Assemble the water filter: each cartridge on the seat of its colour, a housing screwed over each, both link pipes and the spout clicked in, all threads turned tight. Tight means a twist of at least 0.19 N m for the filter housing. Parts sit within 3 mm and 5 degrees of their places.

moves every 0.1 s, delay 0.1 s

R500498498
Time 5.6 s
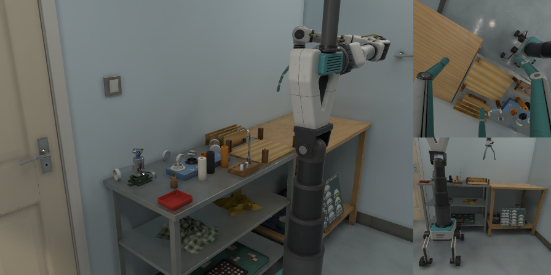C517 R617587726500600500431500427175t500404700i583548700m417548700e694530678

hold
Re500504500
Re500509500
Re499515501
Re498519502
R499497498e497523503
Re496525504
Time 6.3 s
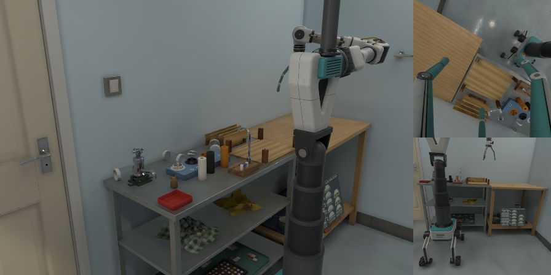C517 R617587726500600500431500427175t500404700i583548700m417548700e693536679

Re495526504
R500498498e495526505
Re495525505
R500499499e495522504
Re496518504
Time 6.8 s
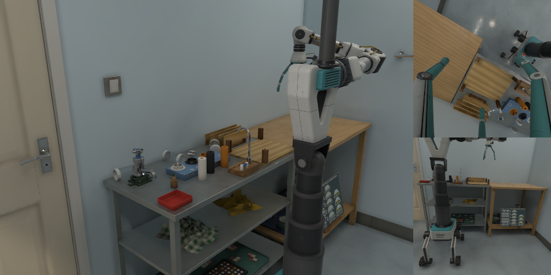C517 R617587726500600500431500427175t500404700i583548700m417548700e691546681

hold
Re499508501
hold
hold
hold
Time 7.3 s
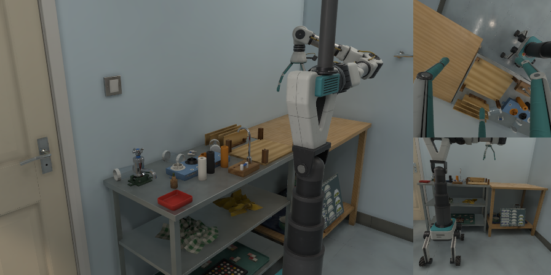C517 R617587726500600500431500427175t500404700i583548700m417548700e689550682

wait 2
R498499499501499501500
R494500499501497502500
R488501500503494503500
R482503501504491504500
R475503502505488506500
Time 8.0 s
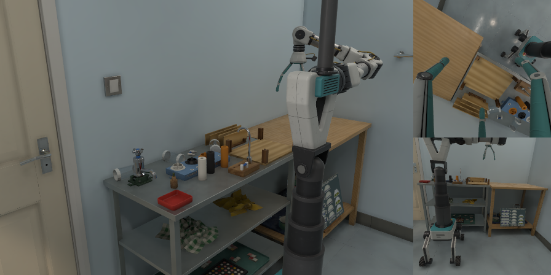C517 R615587727498600502434500425175t500404700i583548700m417548700e689550682

R469504503507485508500
R463503503509482509500
R456503503511478511500
R449501501512475512500
R443499499514472513500
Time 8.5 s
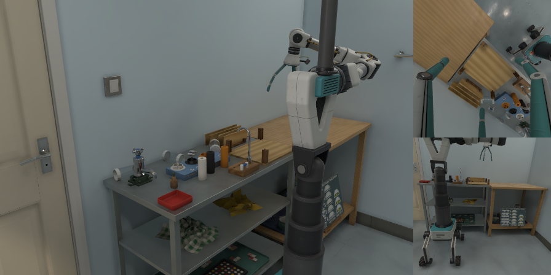C517 R600589729484598511455503411175t500404700i583548700m417548700e687551684

R437497496517468514500
R433494492520465515500
R429491487522463516500
R426488484525462517500
R426490484527462516500
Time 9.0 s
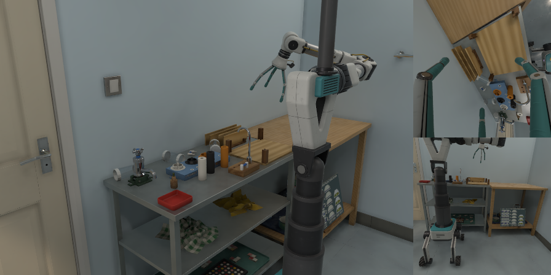C517 R571587728458588521498522403175t500404700i583548700m417548700e683554687

R429497488529465515500
R436510496529470513500
R447523502528475511500
R456532504527479510500e500506501
R462533502525481509500e501500500
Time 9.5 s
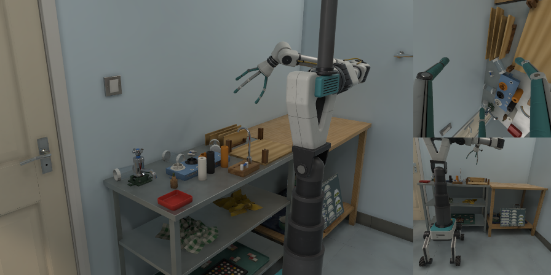C517 R542589726432568527531560426175t500404700i583548700m417548700e679559690

R464527499524482511500e501501500
R465517495523482514500
R466508491521481516500
R469502484520479517500
R474502473518477516500
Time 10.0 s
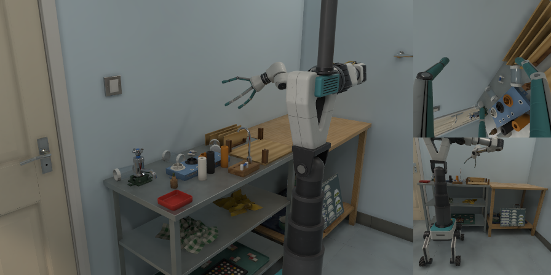C517 R526596726415545526533585459175t500404700i583548700m417548700e677562691

R479507461517473514500
R484510448517469512500
R485505434519464510500e492513503
R483494419524458510500
R483485405530453509500
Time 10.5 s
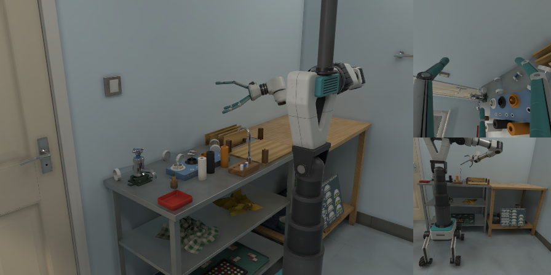C517 R517596706403524497524597495175t500404700i583548700m417548700e674567692

R488483399535450507500
R497489404538450506500
R507501414539452503500e465489517
R515514429540454500500
R522524446540458497500
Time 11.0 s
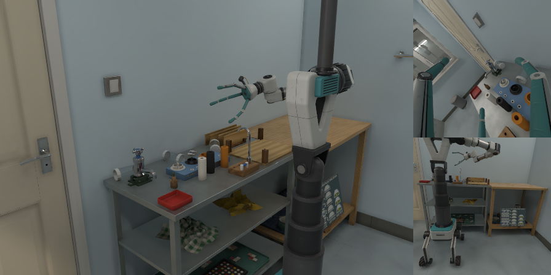C517 R516594664421532448499585552175t500404700i583548700m417548700e661566698

R527532464539461494500e467479513
R530536482538465491500
R531536499537468489500
R530533513536472487500e475476507
R529529524535476486500e476473506
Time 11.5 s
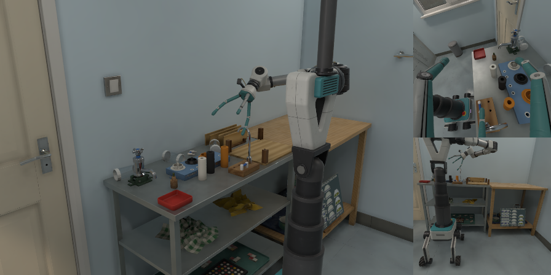C517 R530611654456569442469548582175t500404700i583548700m417548700e649558703

R527523533533479486500e477472505
R526518539531483486500e483474503
R523510542529486487500
R520504542526489488500m498502499
R518500539523491489500m498502499
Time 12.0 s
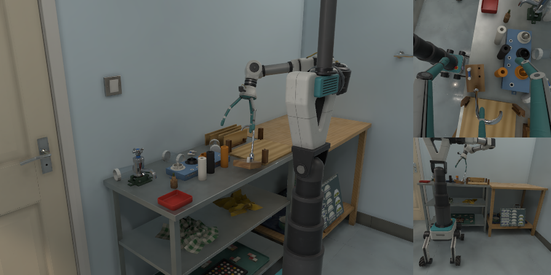C517 R542621670484595472452518586175t500404700i583548700m418547700e641547704

R515497535520493490500m497502499
R512495530517495491500e490483499
R509494524514496493500m497502499
R506494517510497495500m500500499
R504496510m501499500
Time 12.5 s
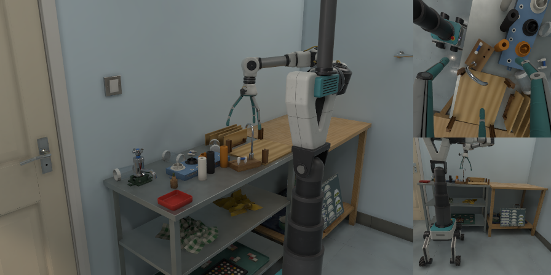C517 R549621686498600496445502584175t500404700i583548700m415549699e637541704

R502497505503500498500
R501498501502500499500
hold
R500499498
hold
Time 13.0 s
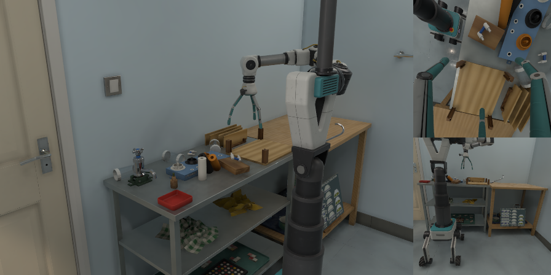C517 R550620688500600500445500583175t500404700i583548700m417548699e637540704

hold
hold
hold
R500498497
R500498496
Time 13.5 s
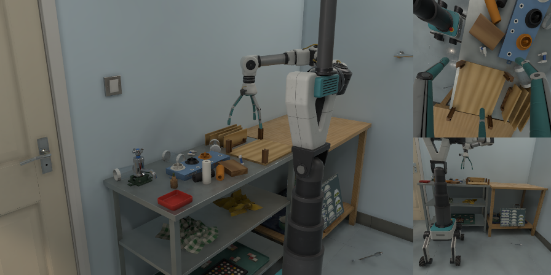C517 R550620688500600500445500583175t500404700i583548700m417548699e637540704

hold
hold
hold
hold
hold
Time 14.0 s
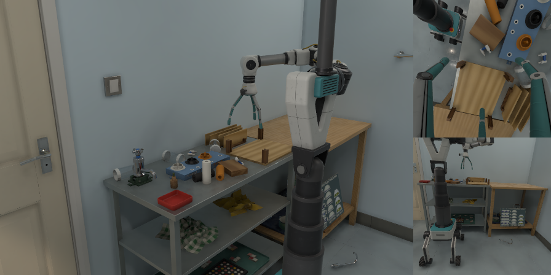C517 R550620688500600500445500583175t500404700i583548700m417548699e637540704

hold
hold
hold
hold
R500491498t500501500i499500500m502499500
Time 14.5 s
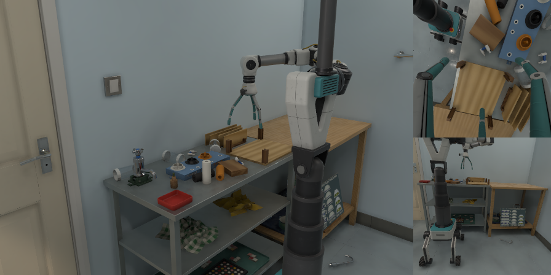C517 R550620688500600500445500583175t500404700i583548700m417548699e637540704

R498484497t500507500i494497500m506496500
R491473494t500512500i490494500m511494500
R482470489t500511500i490494500m510494500
R468477481t500511500i491494500m510494500
R457491475t500511500i490494500m510494500e454490499
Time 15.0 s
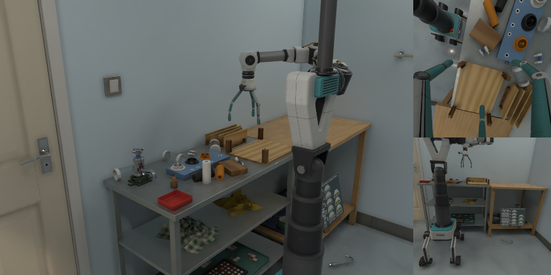C517 R546612686500600500445500583154t500416700i572542700m428541700e631536703

R450508471t500511500i491495500m510494500e445496498
R449524470t500511500i490495500m510494500e444504497
R454538472t500511500i490495500m511494500e450513497
R462549477t500511500i490494500m510495500e457521497
R473556483t500504500i497498500m505498500e468526498
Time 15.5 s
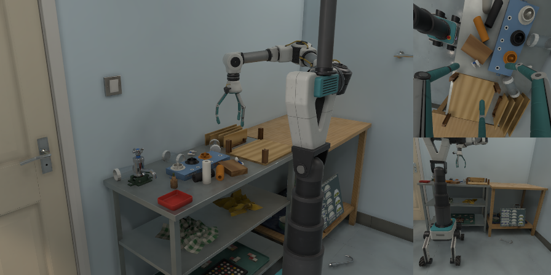C517 R527619675501600500445500583117t500435700i557533700m445532699e608538702

R483557489t500504500i496498500m503498500e478527499
R492547493t500504500i495497500m505497500
R497533496t500514499i482490499m518489499
R499518497t500501500i499499500m501499500
R500508498m495503500
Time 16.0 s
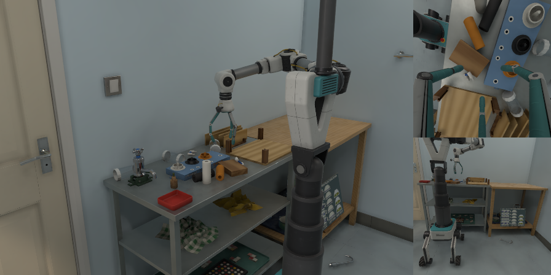C517 R521639672500600500445500583088t500447699i543525699m459524699e602546702

R499502498500500500500
hold
hold
hold
hold
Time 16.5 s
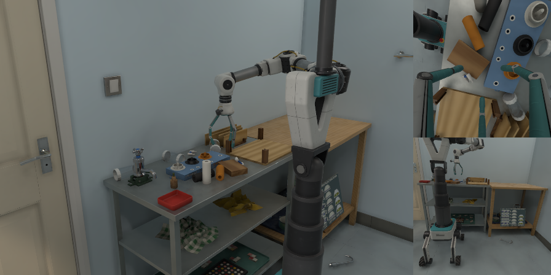C517 R521640672500600500445500583104t500441700i551529700m449529699e601547702

R499494495
R496490490500501500500
R489488477500502500500
R483488463500504500500
R477491451500505500500
R474493444500506500500
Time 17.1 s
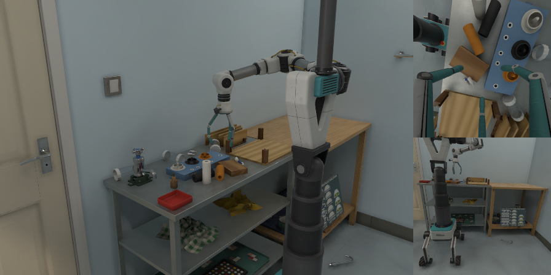C517 R517637664500600500447500585104t500441700i551529700m449529699e594545699

R473496441500507500500e455496480
R472497439500508500500
R472499439500508500500
R473501440500508500500
R474505443500507501500
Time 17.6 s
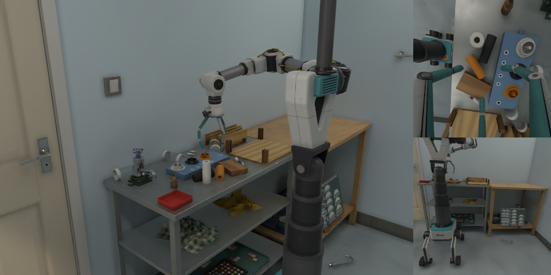C517 R506636640501600500456501590104t500441700i551529700m449529699e574544689

R477507448500505501500
R483510461500504501500
R489510474
R495508487
R498504494
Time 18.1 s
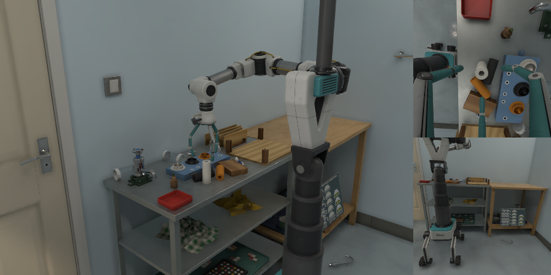C517 R498640623500600500462500593104t500441700i551529700m449529699e562547680

hold
hold
hold
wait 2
R501504499t500505500i496497500m505497500
R501510499t500511500i491495500m510494500
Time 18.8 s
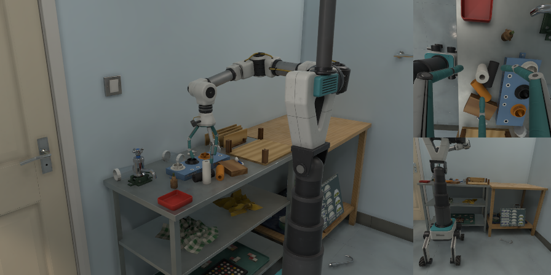C517 R498641622500600500462500593103t500442700i550529700m450529699e562547680

R501517500t500511500i490494500m511494500
R500521500t500512500i490494500m510494500
R500519499t500512500i490494500m510494500
R500515499t500512500i489494500m510494500
Rt500512500i489494500m510494500
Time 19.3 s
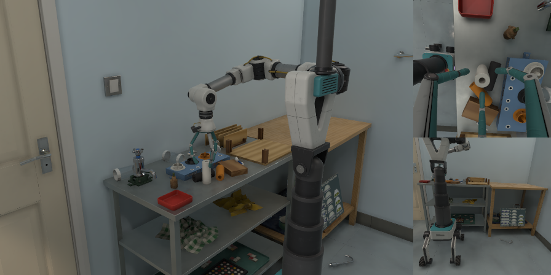C517 R498648622500600500462500593064t500462700i534519700m467519699e561551680

Rt500513500i489494500m510494500
Rt500511500i489494500m510494500
Rt500505499i494496499m506497499
Rt500502500i498499500m501500500
Rt500502500i498499500m501499500
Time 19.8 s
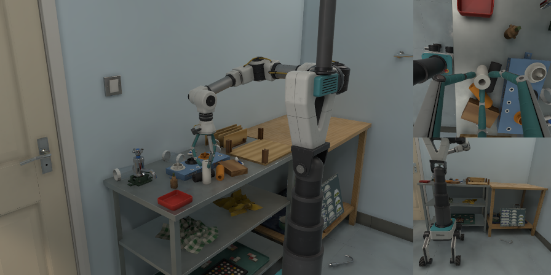C517 R498649622500600500462500593038t500475700i522512700m478513699e561552680

Rt500508498i491495497m508495498
Rt500512496i485491495m515491496
R500496498i487492496m513493496
R500490498t500508498i489493497m511494497e499492499
R501478498500501500500
R503464497500502500500m511493497
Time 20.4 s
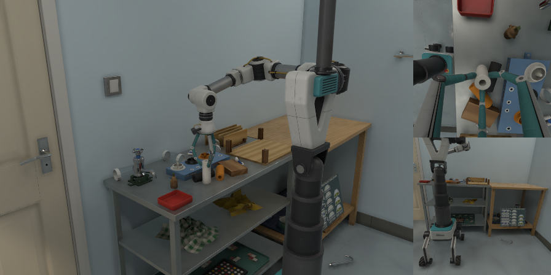C517 R498648622500600500463500593033t500478699i520512699m480512699e561550680

R506450498500503500500
R508440499500505500500
R509437505500506499500
R509440511500507499500t500507498i490494497m510494497
R508449521500507499500m509494497
